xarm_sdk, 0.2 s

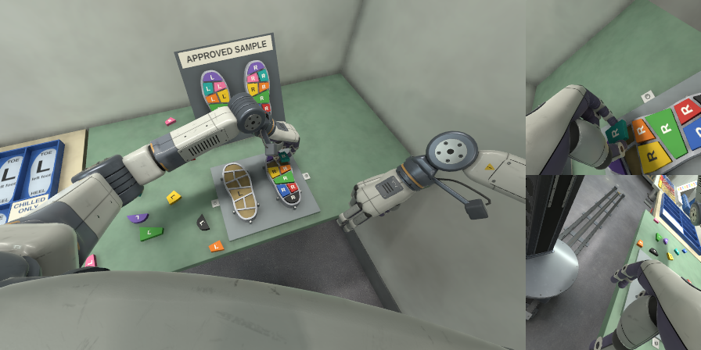R 365 -188 107, 0 1 -100, -49 87 1, 86, tips 15 -4 124, 24 98 126, 6 98 126, -10 40 66, -22 39 60. L 553 23 61, 1 0 -100, -54 84 0, 12, tips 15 -29 124, 15 -66 125, 7 -45 62, -10 -43 56, -22 -41 51. Base. Head 10 57. Camera 118 12 625, 53 9 -84, 17 -99 0
right.set_servo_cartesian([365.2, -187.9, 106.6, 179.5, 0.1, -150.7])
right.set_gripper_position(765)
right.move_thumb(15.5, -3.7, 124.3)
right.move_index(23.6, 97.6, 125.6)
right.move_middle(6.3, 97.8, 125.5)
right.move_ring(-10.0, 40.5, 65.8)
right.move_little(-21.6, 38.7, 59.8)
left.set_servo_cartesian([553.3, 22.9, 60.9, -179.9, 0.4, -147.5])
left.set_gripper_position(104)
left.move_thumb(14.9, -28.7, 124.0)
left.move_index(14.9, -66.0, 124.9)
left.move_middle(6.6, -45.0, 62.4)
left.move_ring(-9.9, -42.5, 56.0)
left.move_little(-21.7, -41.4, 51.1)
base.move(0.0, 0.0, 0.0)
head.move(9.8, 57.4)

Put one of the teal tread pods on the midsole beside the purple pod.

right.set_servo_cartesian([365.2, -187.9, 106.5, 179.5, 0.1, -150.7])
right.set_gripper_position(767)
right.move_thumb(15.5, -4.2, 124.3)
right.move_index(23.5, 97.8, 125.6)
right.move_middle(6.3, 98.5, 125.4)
right.move_ring(-10.0, 40.5, 65.9)
right.move_little(-21.4, 39.1, 59.5)
left.set_servo_cartesian([551.7, 23.4, 52.9, -182.8, 0.0, -148.0])
left.set_gripper_position(0)
left.move_thumb(15.8, -39.3, 121.2)
left.move_index(16.3, -55.9, 122.1)
left.move_middle(6.6, -45.2, 63.1)
left.move_ring(-10.0, -42.7, 55.6)
left.move_little(-21.1, -40.8, 51.2)
